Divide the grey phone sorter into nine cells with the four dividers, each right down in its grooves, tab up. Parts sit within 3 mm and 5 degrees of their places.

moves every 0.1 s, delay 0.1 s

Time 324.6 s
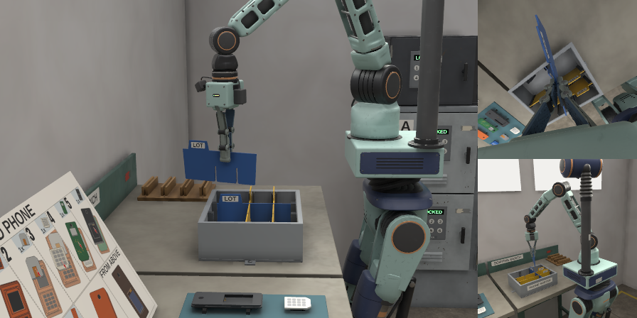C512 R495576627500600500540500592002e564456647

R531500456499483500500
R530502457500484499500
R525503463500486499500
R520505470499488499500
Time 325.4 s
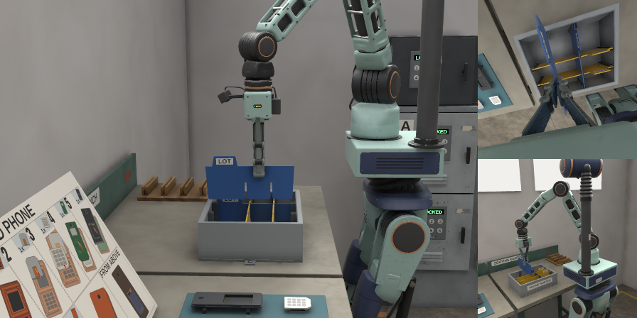C512 R513579601500600500507500600002e570456641

hold
hold
hold
R500502500
R501505500499501500500
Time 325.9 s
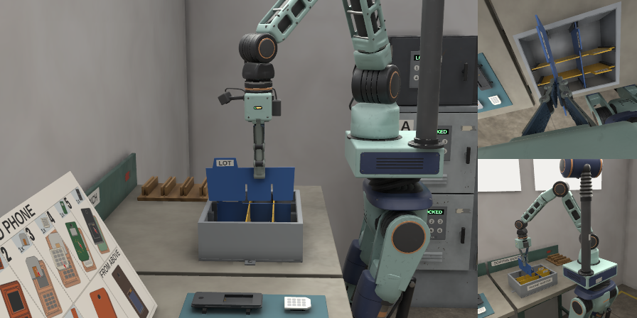C512 R513580600501600500507500600002e570457641

R501509500
R501511500499500501500
R501513500
R501513500
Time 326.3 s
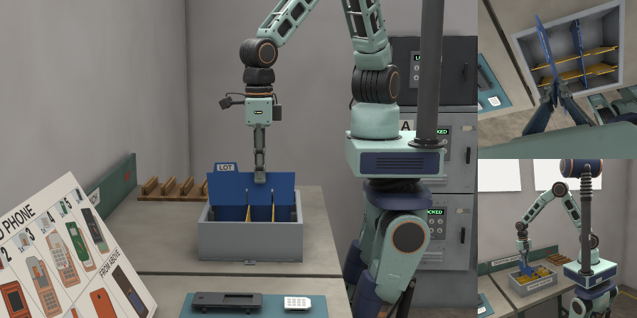C512 R513583600500600499508501600002e569457640

R501514500
R500515500
R500518500
R500521500
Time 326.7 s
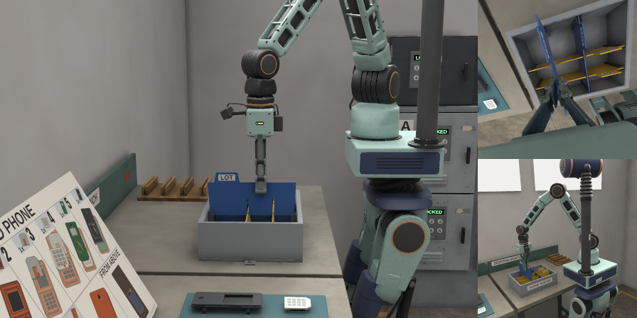C512 R514590600500600499507501600002e567459637

R500523500
R500523500
R500522501
R500521501e493510488
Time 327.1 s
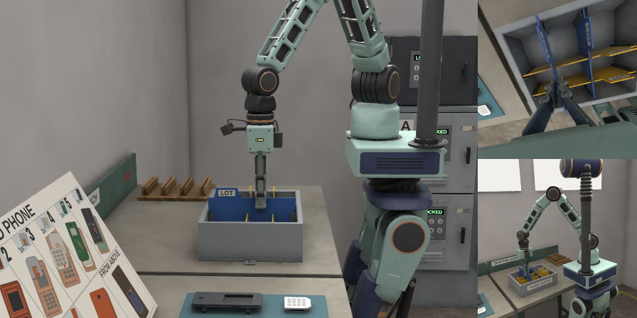C512 R514599600500600499508501600002e562463633

R500518500
R501514500
R500508500
R500504501
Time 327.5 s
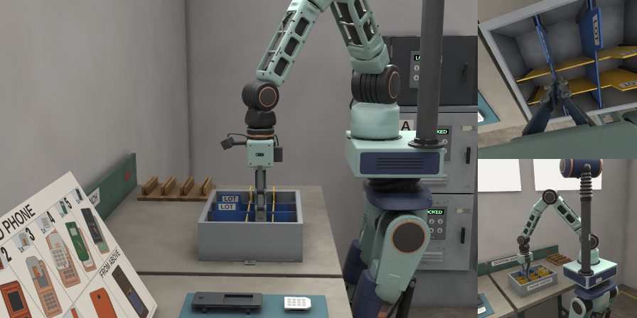C512 R514607600500600499508501600002e559467629

hold
hold
R500503500
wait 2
R500500500
hold
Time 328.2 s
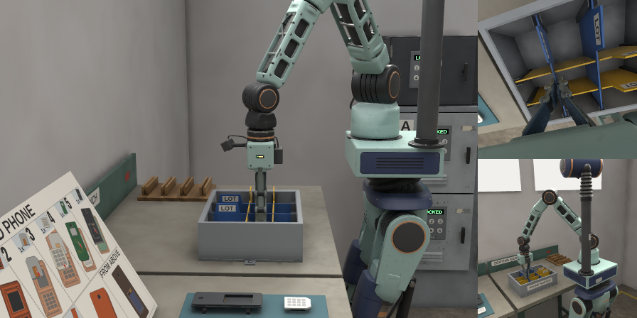C512 R514608600500600499508501600002e559467629

hold
hold
R500500500500500500524
hold
hold
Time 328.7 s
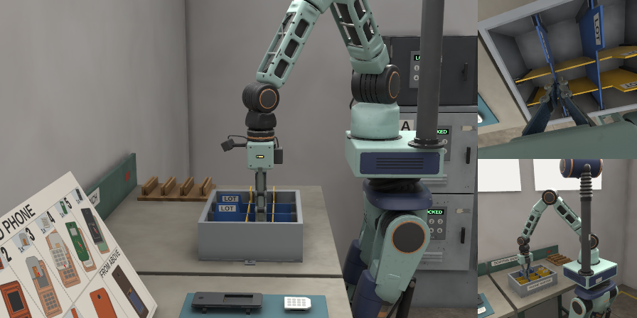C512 R514608600500600499508501600006e559467629

hold
hold
hold
R499499500
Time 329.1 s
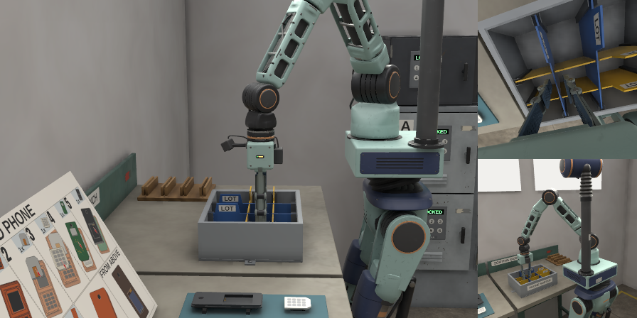C512 R514608600500600499508501600030e559467629

R500496500
R500489500
R500479501
R500468501
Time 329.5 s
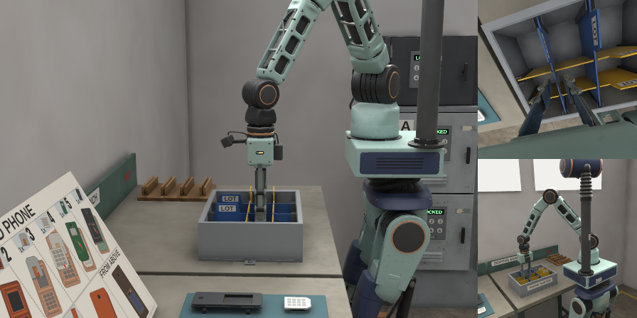C512 R514603600500600499508501600030e561465631

R500459500
R500454500500500500540
R500451500501500499540
R501452500501500499540
